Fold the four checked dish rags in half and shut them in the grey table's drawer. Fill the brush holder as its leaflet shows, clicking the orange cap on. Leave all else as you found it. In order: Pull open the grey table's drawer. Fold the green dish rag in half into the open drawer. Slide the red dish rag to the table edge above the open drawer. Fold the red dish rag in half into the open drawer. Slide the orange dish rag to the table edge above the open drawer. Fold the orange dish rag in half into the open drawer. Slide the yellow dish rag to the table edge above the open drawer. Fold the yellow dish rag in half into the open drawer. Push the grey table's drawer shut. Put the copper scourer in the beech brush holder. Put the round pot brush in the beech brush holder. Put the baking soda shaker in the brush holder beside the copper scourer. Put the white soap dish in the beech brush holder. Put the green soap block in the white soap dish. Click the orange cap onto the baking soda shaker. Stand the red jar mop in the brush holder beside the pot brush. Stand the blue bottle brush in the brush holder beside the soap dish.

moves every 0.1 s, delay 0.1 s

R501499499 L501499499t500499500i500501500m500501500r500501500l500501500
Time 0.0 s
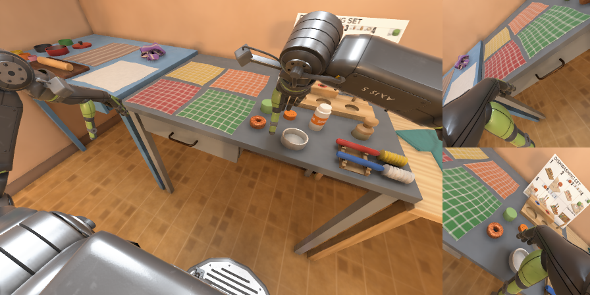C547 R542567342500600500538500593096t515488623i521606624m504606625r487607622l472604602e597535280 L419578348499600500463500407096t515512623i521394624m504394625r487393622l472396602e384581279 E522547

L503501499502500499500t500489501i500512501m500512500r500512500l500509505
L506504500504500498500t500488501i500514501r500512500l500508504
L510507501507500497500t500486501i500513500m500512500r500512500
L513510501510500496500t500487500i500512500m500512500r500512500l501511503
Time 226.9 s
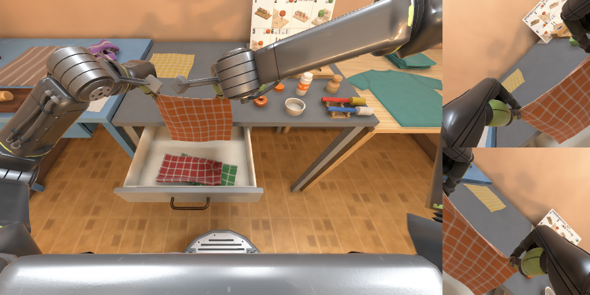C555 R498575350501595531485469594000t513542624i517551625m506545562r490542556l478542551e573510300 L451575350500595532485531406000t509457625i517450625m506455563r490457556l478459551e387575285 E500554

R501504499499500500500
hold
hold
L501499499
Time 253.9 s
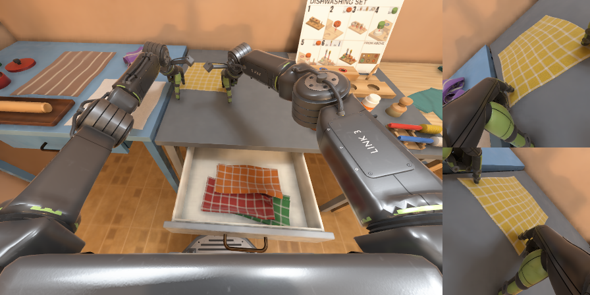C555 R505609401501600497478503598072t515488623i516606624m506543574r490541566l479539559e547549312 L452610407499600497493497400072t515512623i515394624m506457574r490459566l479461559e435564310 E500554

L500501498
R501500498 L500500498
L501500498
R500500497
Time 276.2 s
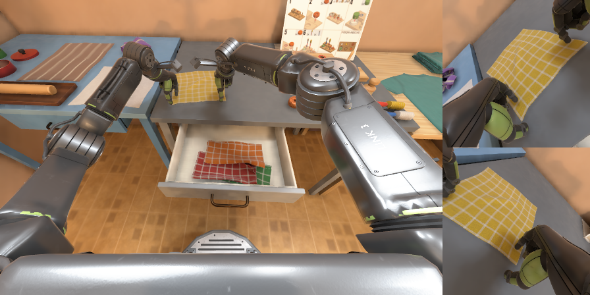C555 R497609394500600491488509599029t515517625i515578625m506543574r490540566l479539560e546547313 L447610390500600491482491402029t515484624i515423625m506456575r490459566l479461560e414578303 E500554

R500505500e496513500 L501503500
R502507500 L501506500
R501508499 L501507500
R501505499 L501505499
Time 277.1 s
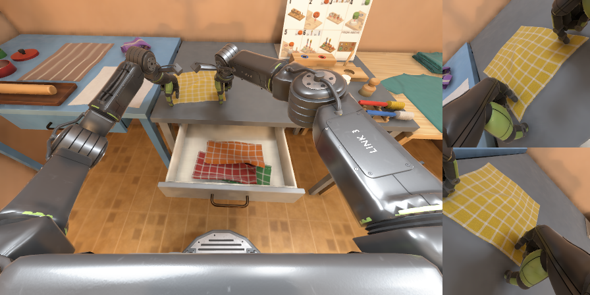C555 R497613395500599490489510599029t515517625i515578625m506543574r490540566l479539560e544552313 L447614391500599490481490402029t515484624i515423625m506456574r490459566l479461560e415579303 E500554

L501499499
R502500498 L501500498
L501501498
R501501498 L501501499
L501501499
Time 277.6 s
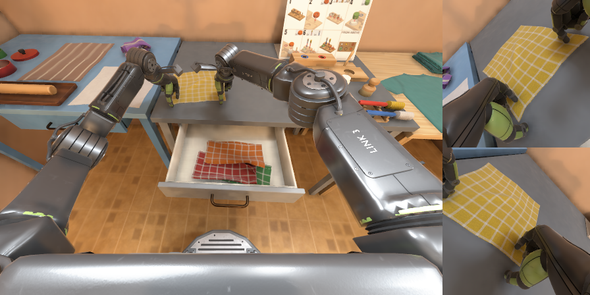C555 R497613395500600490489510599029t515516625i515577625m506543574r490540566l479539560e544552313 L447615391500599490481490402029t515484624i515423625m506456574r490459566l479461560e415580303 E500554

Li499499501
L501502499
hold
L500502498
Ri500499501 Li500498500
Li500497500
hold
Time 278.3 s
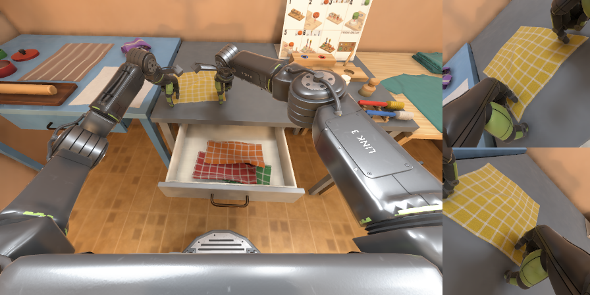C554 R500610397500600490489509599029t515516625i515577626m506543574r490540566l479539560e546549315 L450611393500600491481491402029t515484624i515424625m506456574r490459566l479461560e417576305 E500554

hold
R501501496 L500502497
R501501493 L500502494
R502501490 L500501491
R501501488i501498499 L500501489
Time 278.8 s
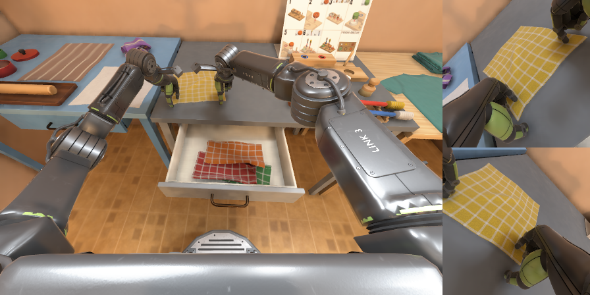C554 R500610396500600491489509599030t515516625i515580626m506543574r490540566l479539560e548548315 L450611392500600491481491402031t515484624i514420625m506456574r490459566l479461560e417577304 E500554

R501500486i501496499 L501501487i501503500
R501500484i501495499 L501501486i501505500
R501499484i500496499 L500501486i502506500
R501499485i500496500 L500501486i501507500
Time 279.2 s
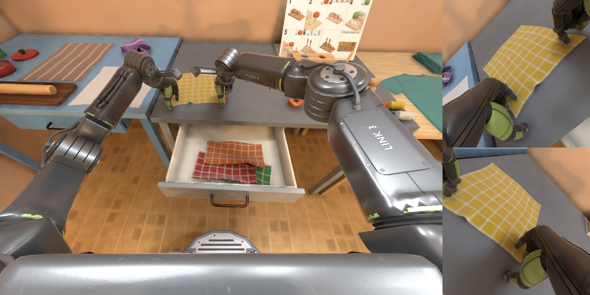C555 R497613389500600491489509599030t515516625i515578625m506543574r490540566l479539560e551549314 L448614385500600491481491402032t515484624i515418626m506456574r490459566l479461560e411582300 E500554

R501499486i500497500 L500501486i501507500
R501498486 L501501487i501507499
R501499486 L500501487i501506499
R501500486i500501500 L500500487i500505499
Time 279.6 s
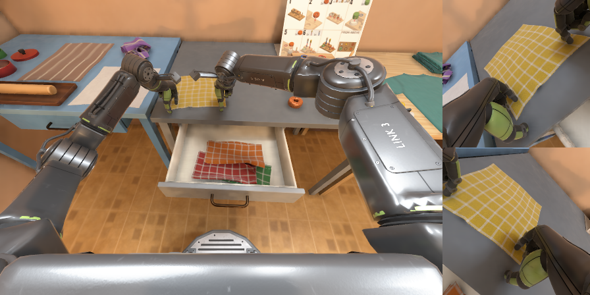C554 R500610385500600490489510599028t515516625i515575625m506543574r490540566l479539560e559543315 L450611382500600491481491402030t515484624i516423625m506456574r490459566l479461560e410581299 E500554

R501500486i500502500 L500500487i500504500
R501501485 L500500487
R501501485 L501501487i500502500
R501500486 L501501488i500502500
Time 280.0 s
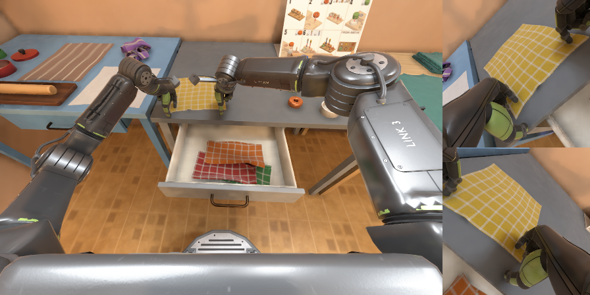C554 R500610380500600491489509599030t515517625i515580625m506543574r490540566l479539560e562541315 L450611377500600491481491402029t515484624i515424625m506456574r490459566l479461560e407582296 E500554

R500500486i500497501 L500501488i500502500
R501500486i500496501 L500501488
R501500485 L500501488i501503500
R501500485i501494500 L500501488
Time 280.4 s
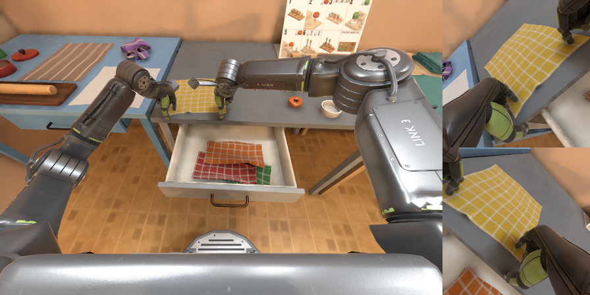C554 R500610374500600491489509599030t515516625i514580626m506543574r490540566l479539560e565539314 L450611373500600491481491402030t515484624i515423625m506456574r490459566l479461560e405584294 E500554

R501500486i501495499 L501501488
R501500486i501495499 L501501489
R501500486 L501501489
R501499486 L500500489
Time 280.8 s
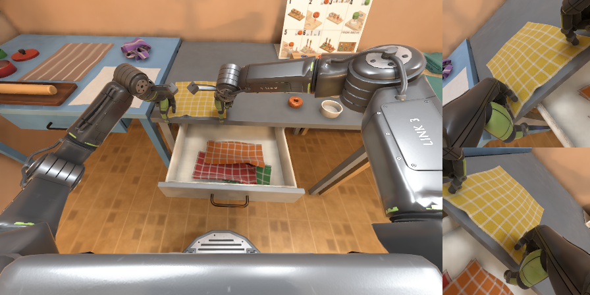C554 R500610369500600491489509599028t515516625i515576625m506543574r490540566l479539560e568538314 L450611369500600491481491402030t515484624i515422625m506456574r490459566l479461560e403585292 E500554

R501499486i500499500 L500500489
R501499487 L500501489
R501500488 L500501490i500503500
R500501489i500501500 L500500492
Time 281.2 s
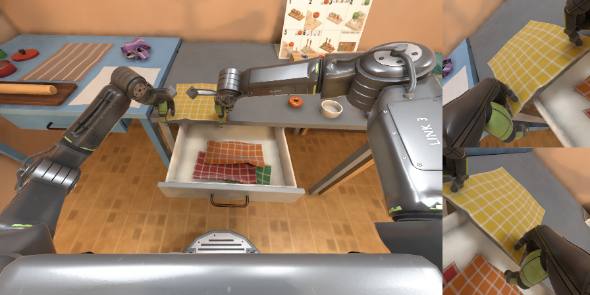C554 R500610364500600490489510599028t515516625i515575625m506543574r490540566l479539560e570537313 L450611365500600491481491402030t515484624i515423625m506456574r490459566l479461560e401585290 E500554

R500501490 L500501493
R501501491 L501501494
hold
hold
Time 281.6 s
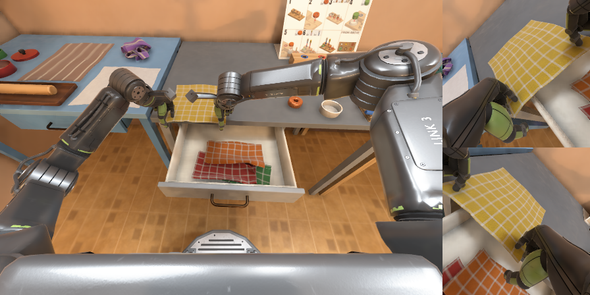C554 R500610360500600491489509599030t515517625i515579625m506543574r490540566l479539560e571536313 L450611363500600491481491402030t515484624i515422626m506456574r490459566l479461560e399586288 E500554

Ri500496500
Li500505500
Ri500495500
R501501497 L500501497
R501501496 L500501495i501505499
R501501495 L500501494
R501501495i501495499 L501501495
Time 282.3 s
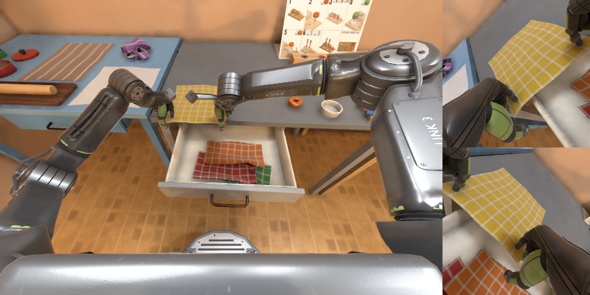C554 R500610360500600491489509599030t515517625i514578626m506543574r490540566l479539560e571536313 L449611362500600491481491402029t515484624i515423625m506456574r490459566l479461560e399586288 E500554

hold
hold
Ri500500501
Ri500503501
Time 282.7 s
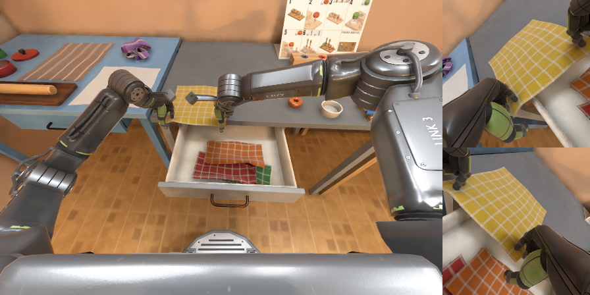C554 R500610359500600490489510599027t515517625i515574625m506543574r490540566l479539560e572536313 L450611362500600491481491402030t515484624i515422625m506456574r490459566l479461560e399586287 E500554

hold
hold
L501500498500500501500i501505500
R501499499503500501500 L501501497502500501500
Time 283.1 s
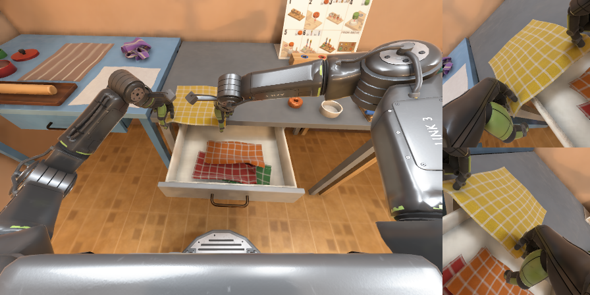C554 R500610359500600490489510599028t515517625i515576626m506543574r490540566l479539560e572536313 L450611362500600491481491402030t515484624i515422625m506456574r490459566l479461560e399586287 E500554

R501499498506500501500i499502500 L500500497505500500500
R501499498509500500500 L500498498509500499500i500498500
R501499497511501499500i500501500 L501498498511500500500i500496500
R500499497513500499500 L501500497513500500500i499496500
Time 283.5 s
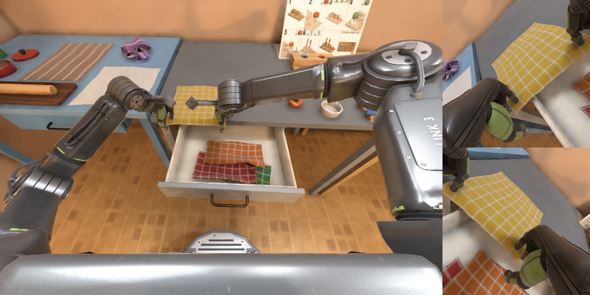C554 R500610359500600500489500599029t515517625i515577626m506543574r490540566l479539560e572536313 L449611361500600500481500402028t515484624i516426625m506456574r490459566l479461560e397587285 E500554

R500500497515500500500 L501501498514500500500
R501501497515500500500 L501501498515500499500
R501501498515500500500 L501501498515500499500
R501502498515500500500 L501501497515500500500
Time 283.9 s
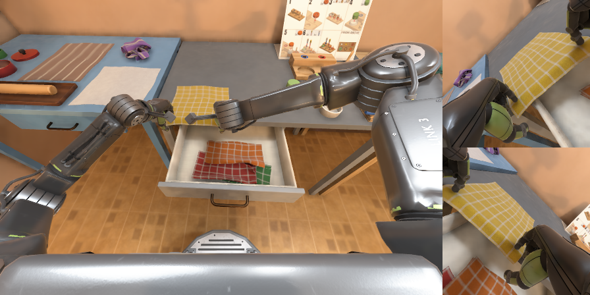C554 R500610359501598521489479597029t515517625i515577626m506543574r490540566l479539560e572537313 L450612362501598521481521404030t515484624i515423625m506456574r490459566l479461560e393591277 E500554

R500502498515500500500 L501501498515500500500
R500503500515500499500 L501502500515500499500
R500504501515500499500e487509503 L502504501515500499500
R500505502515500500500e476494503 L503505502515500500500
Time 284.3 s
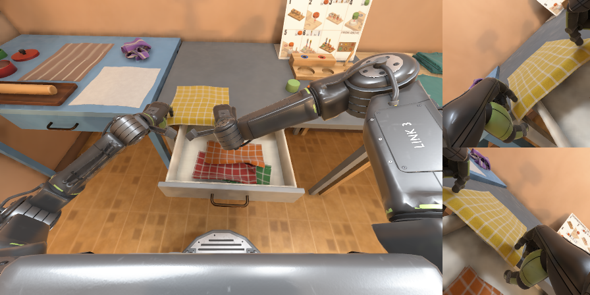C554 R500612360502591542489458590029t515517625i515577626m506543574r490540566l479539560e570541314 L450612362501591542481541411030t515484624i515423625m506456574r490459566l479461560e391595269 E500554

R500506503515500500500e458477502 L504505503515500500500
R500506505514500499500e448474499 L504505503514500499500
R501504506512500499500e451482496 L503505503513500499500
R501504504510501500500e463493496 L503504502511499499500
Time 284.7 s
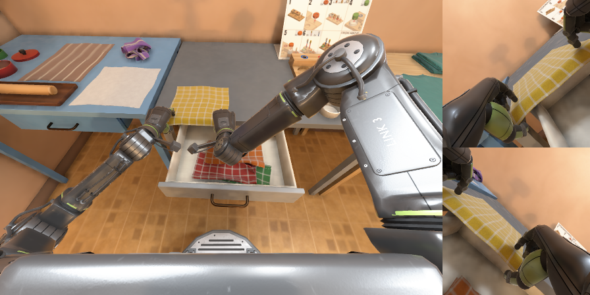C554 R499615363502580560488440579029t515517625i515577626m506543574r490540566l479539560e555535315 L451615365502580560481559421030t515484624i515423625m506456574r490459566l479461560e394602262 E500554

R501502503507501500500e475500497 L503502502508500500500
R501501501
R501499500501500500500 L502500500501500500500
L501499499
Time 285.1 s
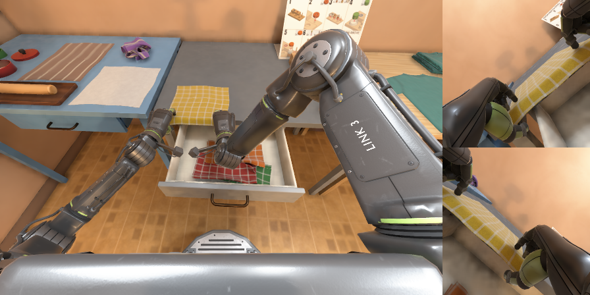C554 R499615364502574567488434574029t515517625i515577626m506543574r490540566l479539560e544533314 L452615366503574567482566427030t515484624i515423625m506456574r490459566l479461560e398607258 E500554

hold
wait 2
R500499500t500494500i500506500 L501498500t500506500i500494500
R500499502 L501498502
R501499504 L501499504
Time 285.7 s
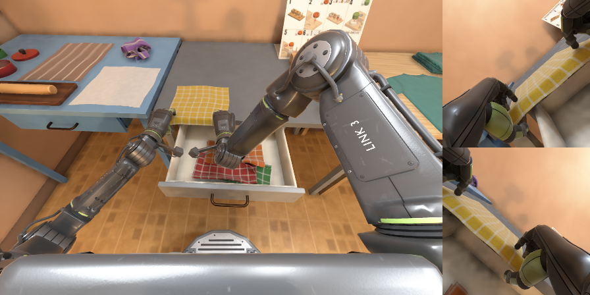C554 R499615364502574567489434574031t515515625i515579626m506543574r490540566l479539560e544533314 L452616366503574567482566427032t515485624i515421625m506456574r490459566l479461560e398607258 E500554

R501499505 L501499505
R501498505 L501498505
R501498504 L501498504
R501498504 L501498504
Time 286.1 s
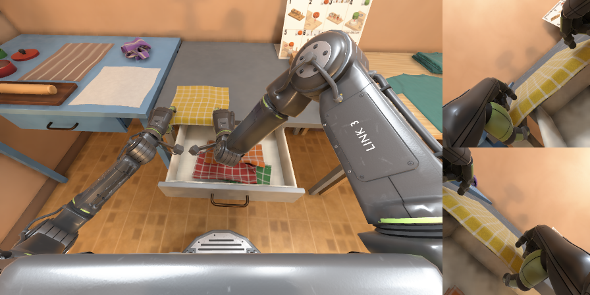C554 R499615367502574567488434574038t515511625i515583626m506543574r490540566l479539560e544533314 L452615368503574567482566427038t515490624i515417625m506456574r490459566l479461560e398607259 E500554

R500498504 L501498504
R500498504500501500500 L501498504
R501498504 L501499504
R501498502 L501498503
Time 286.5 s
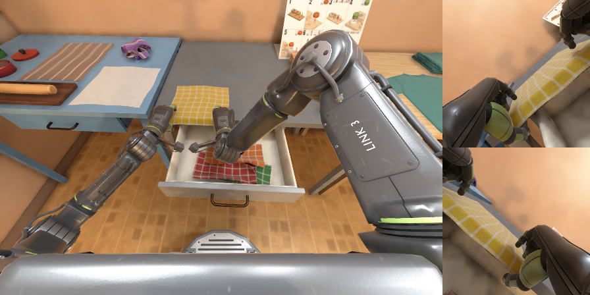C554 R499614369502574567489434574038t515511625i515583626m506543574r490540566l479539560e544533314 L452615370503574567482566427038t515490624i515417625m506456574r490459566l479461560e399607261 E500554

R502496501 L500495501
R502495500501499500500 L500493499
R501495499 L501493499
R501495499 L501493499
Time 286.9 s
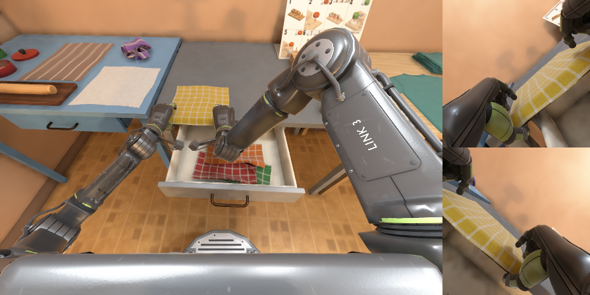C554 R499613370502574567489433574038t515511625i515583626m506543574r490540566l479539560e544532313 L452614371503574567482566427039t515490624i515417625m506456574r490459566l479461560e399606262 E500554

R501494499 L501494499
R501494499 L501494499
R501494499 L501494499
L500494499e497495503
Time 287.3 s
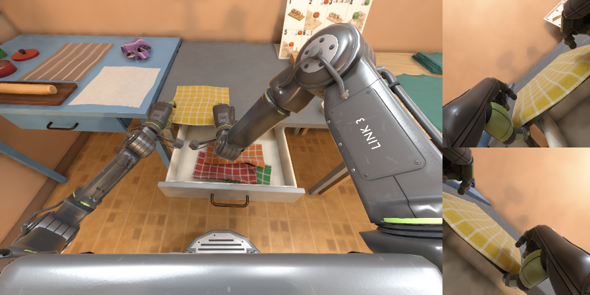C554 R499611370502574567488433573038t515511625i515583626m506543574r490540566l479539560e545531313 L452612371503574567482566427039t515490624i515417625m506456574r490459566l479461560e399606263 E500554

Le497496502
R501499499
hold
hold
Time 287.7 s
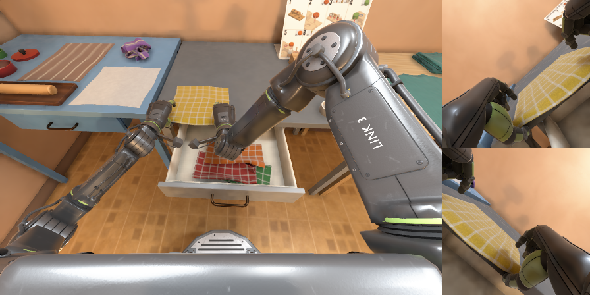C554 R499611370502574567488433574038t515511625i515583626m506543574r490540566l479539560e545530313 L452611371503574567482566427039t515490624i515417625m506456574r490459566l479461560e398605263 E500554

hold
R501497498 L501498499
R501495497e504498500 L501497499
R501494497e507500501 L501496498
R501494497 L501496498
R501494497 L501496498
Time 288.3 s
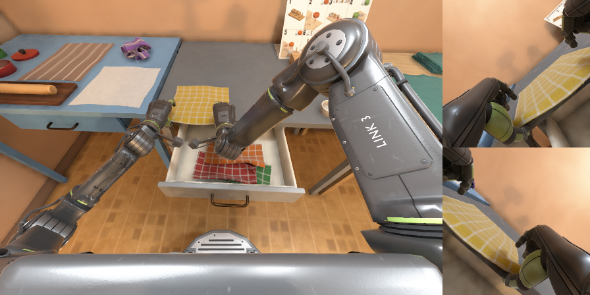C554 R499609369502574567488433574038t515511625i515583626m506543574r490540566l479539560e546530313 L452610371503574567482566427039t515490624i515417625m506456574r490459566l479461560e397604264 E500554

R501494497 L501496498
hold
hold
hold
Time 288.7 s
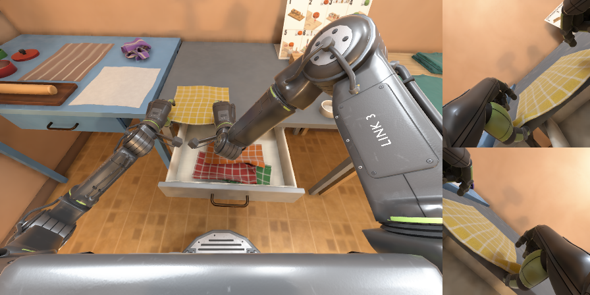C554 R499608368502574567488433573038t515511625i515583626m506543574r490540566l479539560e547529313 L452609371503574567482566427039t515490624i515417625m506456574r490459566l479461560e397604264 E500554

R501499498
R500500496
R500500495
R501500495
hold
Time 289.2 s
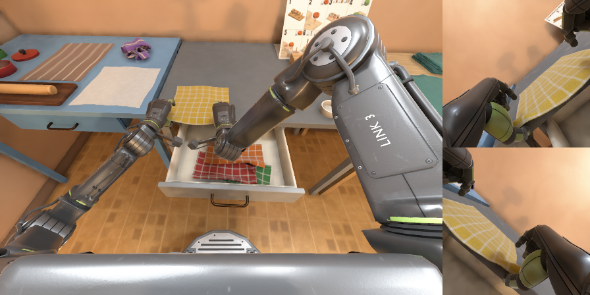C554 R499608367502574567488433573038t515511625i515583626m506543574r490540566l479539560e547529313 L452609371503574567482566427039t515490624i515417625m506456574r490459566l479461560e397604264 E500554

hold
R501499500
R501499502
R501499504
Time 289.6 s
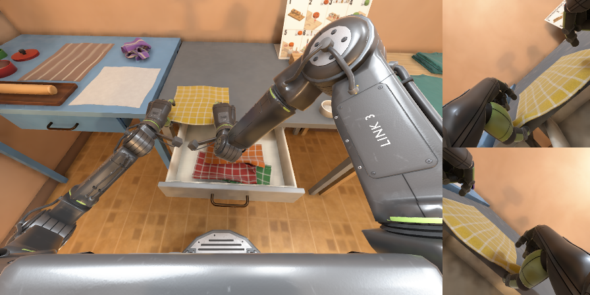C554 R499608367502574567488433573038t515511625i515583626m506543574r490540566l479539560e547529313 L452609371503574567482566427039t515490624i515417625m506456574r490459566l479461560e397604264 E500554

R501498504
R501498504
R501498503
R501498502
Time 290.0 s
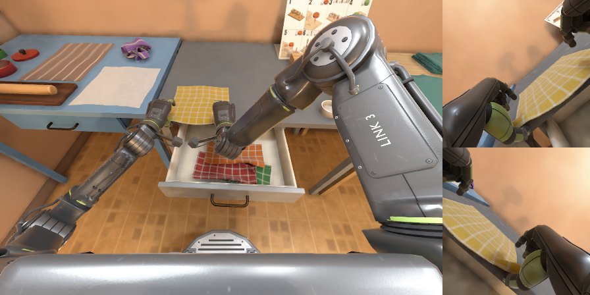C554 R499608369502574567488433573038t515511625i515583626m506543574r490540566l479539560e547529313 L452609371503574567482566427039t515490624i515417625m506456574r490459566l479461560e397604264 E500554

hold
R500499499
hold
hold
hold
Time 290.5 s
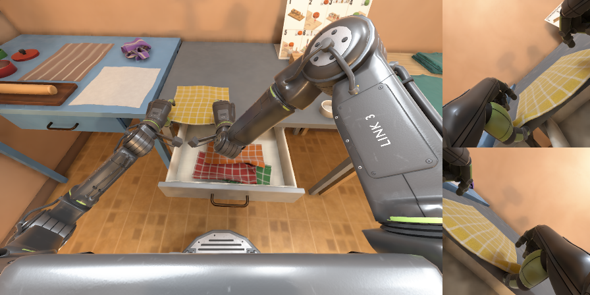C554 R499608369502574567488433573038t515511625i515583626m506543574r490540566l479539560e547529313 L452609371503574567482566427039t515490624i515417625m506456574r490459566l479461560e397604264 E500554

R501499497t500506500i500495500 Lt500494500i500505500
R501500494 L501499498
R501500493t500505500i500495500 L501499497i500505500
R501500492t500504500i500495500 L501499497t500496500i500505500
R501500493t500503500i500495500 L501500497i500505500
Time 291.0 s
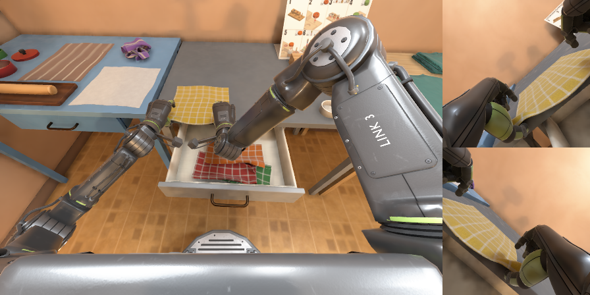C554 R499608368502574567488433573030t515516625i515578626m506543574r490540566l479539560e547529313 L452609370503574567482566427031t515485624i515422625m506456574r490459566l479461560e397604263 E500554

R501500493t500504500i500495500 L501500497t500497500i500505500
R501501495t500504500i500494500 L501499497t500497500i500505500
R501501496t500505500i500494500 L501499497t500496500i500505500
R501501497t500505500i500494500 L501500497i500505500
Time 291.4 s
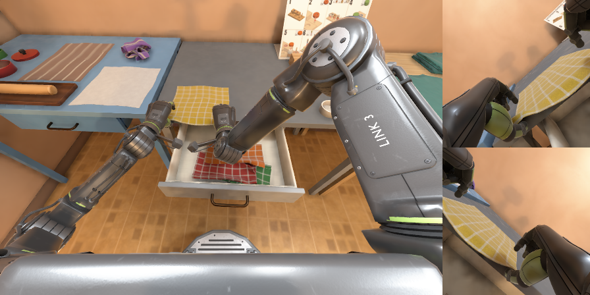C554 R499609365502574567488433573022t515520625i515572626m506543574r490540566l479539560e546529313 L452610369503574567482566427024t515481624i515428625m506457574r490459566l479461560e397605262 E500554

R501501496t500505500i500494500 L501500497t500497500i500505500
R501501497t500505500i500494500 L501499497t500497500i500505500
R501501497t500505500i500494500 L501499497t500497500i500505500
R501501497t500506500i500494500 L501499497t500496500i500505500
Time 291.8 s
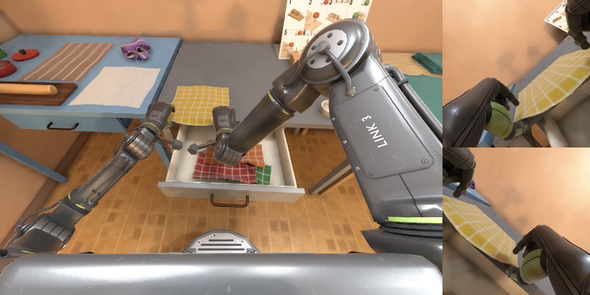C554 R499610364502574567488433574013t515526625i515564626m506543574r490540566l479539560e546530313 L452610368503574567482566427017t515477624i515434625m506457574r490459566l479461560e397605262 E500554

R501501497t500505500i501494500 L501499497i501505500
R501500497t500506500i501493500 L501499497t500496500i501505500
R501501497t500506500i501493500 L501500497t500496500i501505500
R501501496t500506499i501493499 L501500497t500496500i500505500
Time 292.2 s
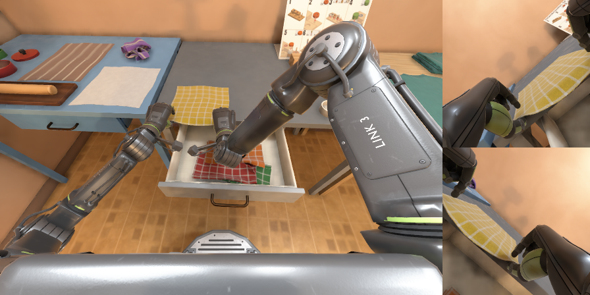C554 R499611363502574567488433573002t515533625i516557626m506543574r490540566l479539560e546531313 L452610367503574567482566427010t515473624i516440626m506457574r490459566l479461560e397605261 E500554

R501501497t500506499i501493498 L501500497t500496500i500505500
R501501497t500505500 L501499497t499496500i500505500
R501501497t500505500i501495499 L501499497t500496500i501506499
Rt500504500i500498500 Lt500496500i501506499
